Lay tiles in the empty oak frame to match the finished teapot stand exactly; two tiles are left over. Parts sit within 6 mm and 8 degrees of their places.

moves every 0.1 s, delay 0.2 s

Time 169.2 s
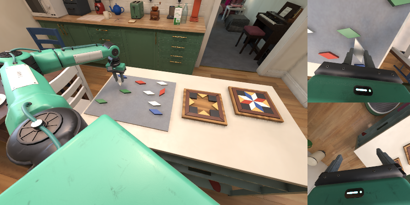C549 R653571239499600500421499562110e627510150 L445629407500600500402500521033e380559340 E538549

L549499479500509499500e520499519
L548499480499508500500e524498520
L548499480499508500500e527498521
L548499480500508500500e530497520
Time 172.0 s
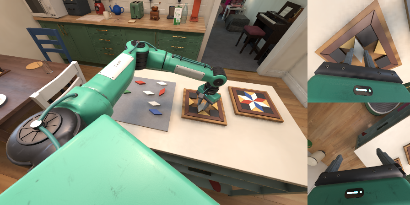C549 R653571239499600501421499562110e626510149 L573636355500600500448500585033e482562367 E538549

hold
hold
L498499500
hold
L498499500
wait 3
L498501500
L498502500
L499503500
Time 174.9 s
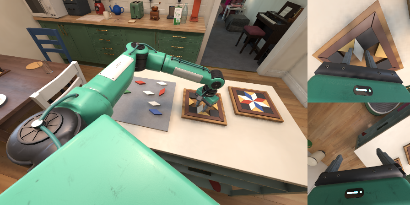C549 R653571239499600501421499562110e626510149 L571640354500600500448500585040e481564367 E538549

L478481499500507500500
L465485498500509500500
L456490497500511500500
L450494497500512500500e456493506
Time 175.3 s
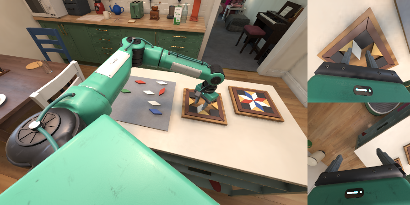C549 R653570239499600501421499562110e626510149 L567632354500600500452500588044e476558369 E538549

L448497496500511500500
L445499496500511500500
L445501496499511501500
L446500497499511501500
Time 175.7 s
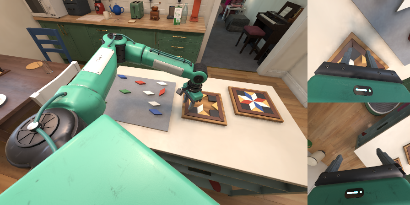C549 R653571239499600501421499562110e627510149 L547630353500600500468500595044e457556371 E538549

L446501496500511500500e450499492
L449502496500511500500e451497490
L453504497500511501500
L462507497500511501500
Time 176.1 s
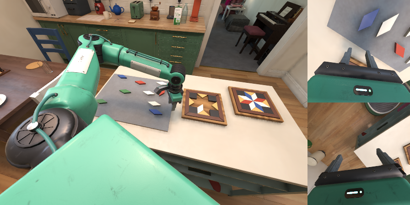C549 R653571239499600501421499562110e627510149 L523631351500600500484500599044e433556369 E538549

L471510498500510500500
L481509499500508500500
L488508499500505501500
hold
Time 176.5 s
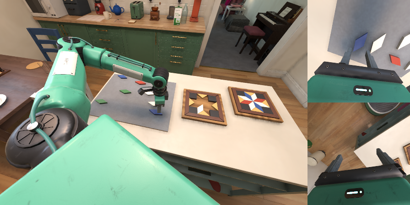C549 R653571239499600501421499562110e627510149 L507634351500600500501500600044e417558364 E538549

L498501499500501500500
hold
hold
L500505499
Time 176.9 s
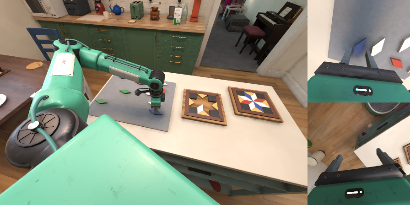C549 R653572239499600501421499562110e627510149 L504637350500600500506500600044e414559363 E538549

L500511499500499500500
L500512499
L499510499
L499506500
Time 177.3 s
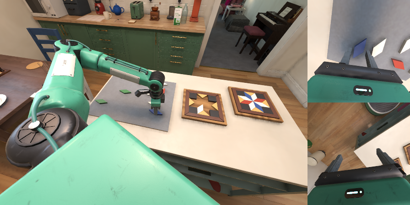C549 R653571239499600501421499562110e627510149 L504639350500600500505500600044e415560364 E538549

L499503500
hold
hold
L500499499500500500460
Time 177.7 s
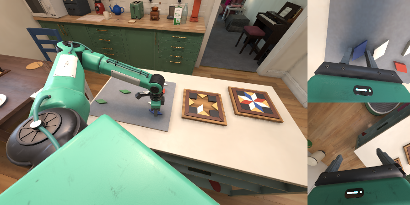C549 R653571239499600501421499562110e627510149 L504642350500600500505500600044e415561364 E538549

L500499499500500500460
L499499499500500500466
hold
hold
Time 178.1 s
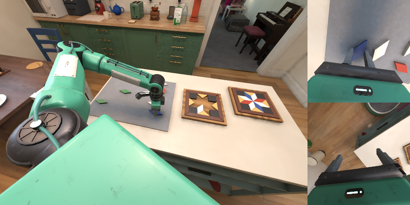C549 R653571239499600501421499562110e627510149 L504643350500600500505500600033e416561364 E538549

hold
L500491500
L501481500
L509475501500496500500
L519474503500492500500
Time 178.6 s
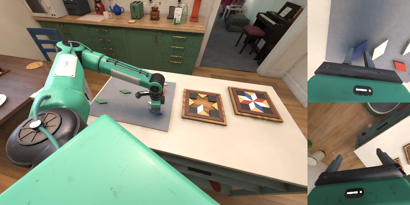C549 R653571239499600501421499562110e627510149 L504641350500600500505500600033e415561364 E538549

Re500499502 L530480506500490500500e530490511
L539487508500490500500e539492513
Re500500502 L545493509500490500500e546496512
L548497509501489499500e550499510
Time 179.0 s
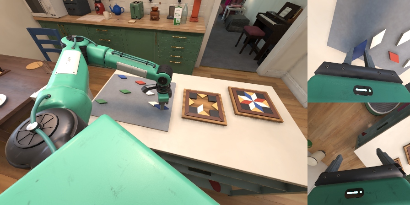C549 R653571239499600501421499562110e627510150 L512631352500600500495500600033e422557366 E538549

L549498509501489499500e548501508
Re501498502 L549497509500489499500e549500505
L548500509500489499500
L548502510500489500500
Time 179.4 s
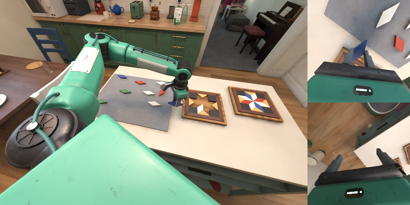C549 R653572239499600501421499562110e626510149 L535630356500600500477500597033e442556371 E538549

L546502510501489500500
L541506508501489499500
L533509506500489499500
L525511505500489499500
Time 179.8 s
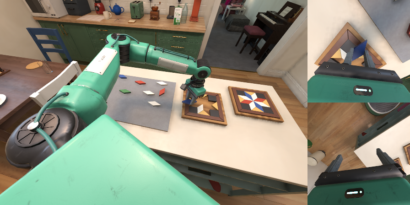C549 R653571239499600500421499562110e626510149 L554630360499600500463500593033e463556371 E538549

L516512503501492499500e520506496
L509511502501495499500e514504497
L502506501
L499502500
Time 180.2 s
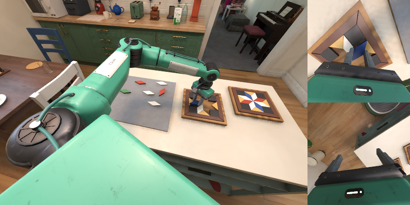C549 R653571239499600501421499562110e626510149 L567635362500600500448500586033e475560369 E538549

hold
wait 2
L499500500
L499502500
L499504500
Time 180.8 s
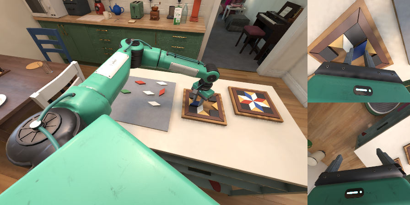C549 R653571239499600501421499562110e626510149 L567637362500600500447500585033e476561368 E538549

L499504500
L499504500
L498505500
hold
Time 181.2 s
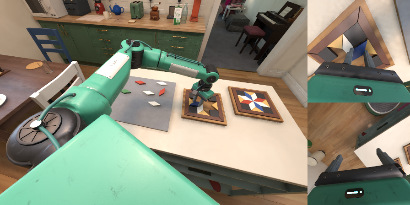C549 R653571239499600501421499562110e626510149 L568638362500600500447500585033e476562368 E538549

hold
L499499499
hold
hold
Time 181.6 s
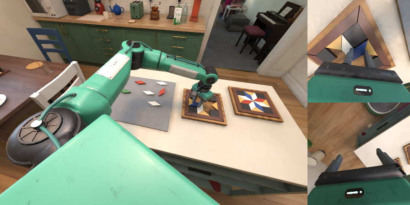C549 R653571239499600501421499562110e626510149 L567640362500600500447500585033e476562368 E538549

hold
L497499499
L496499499
L497499499
L498499499499500500510
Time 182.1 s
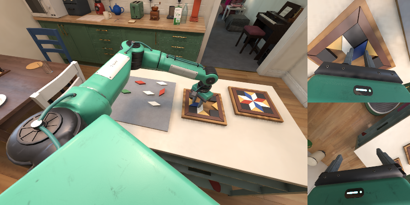C549 R653571239499600501421499562110e626510149 L567640362500600500447500585033e476562368 E538549

L498499499499500500507
L498499500500500500500
hold
hold
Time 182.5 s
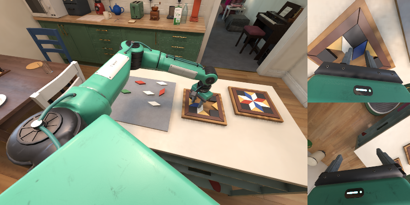C549 R653571239499600501421499562110e626510149 L567640362500600499447501585040e476563368 E538549

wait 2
L499493500
L497487500500501500504
L489483500500503500500
L479481500500506500500
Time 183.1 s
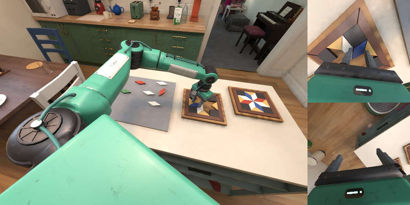C549 R653571239499600501421499562110e626510149 L567638362500600500447500585041e476562368 E538549

L467484502500508500500
Re501499504 L458490503500508500500e462491505
L452495502500508500500e457494504
Re501495503 L449497502500509500500e453496501
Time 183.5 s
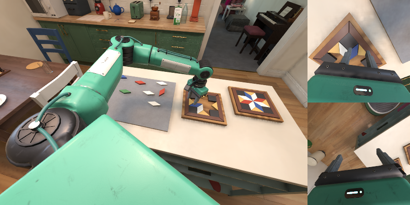C549 R653571239499600501421499562110e626510149 L556631363500600500456500590044e466558370 E538549

L447499503500509500500
L447500503500509501500
L448500503500509501500
L449501502500509500500
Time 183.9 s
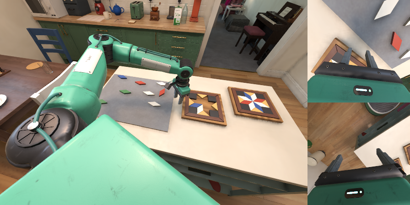C549 R653572239499600501421499562110e627510149 L534631364501600500468500595044e445557371 E538549

L451502502499509500500
L456504502500509501500
L464507502500508501500
L472509501500508500500
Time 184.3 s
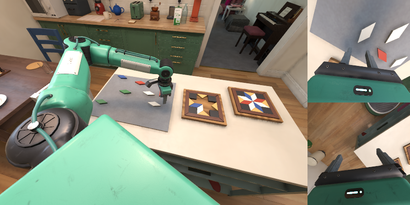C549 R653572239499600501421499562110e627510149 L513632366501600500482500598044e423558367 E538549

L481509501500506500500
L489508500500504500500
L495504499
L498501499
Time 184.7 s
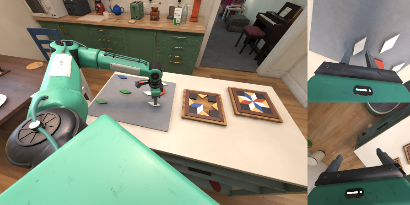C549 R653572239499600501421499562110e627510149 L503636367501600500491500600044e412559362 E538549

hold
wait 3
L500499500e504497503
hold
L500499499
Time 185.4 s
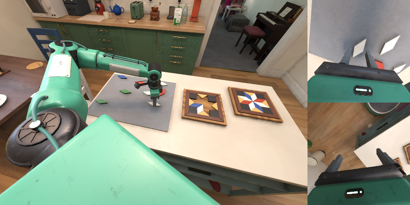C549 R653572239499600501421499562110e627510149 L502637366500600500493500600044e411560362 E538549

hold
hold
L499506499
L499512499
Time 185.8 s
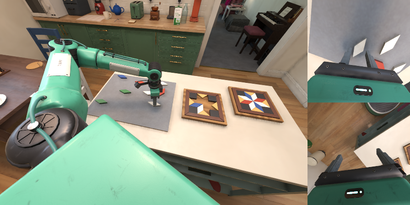C549 R653571239499600501421499562110e627510149 L502636366500600500493500600044e411558362 E538549

L499512499
L499510500
L500506500
L500502499
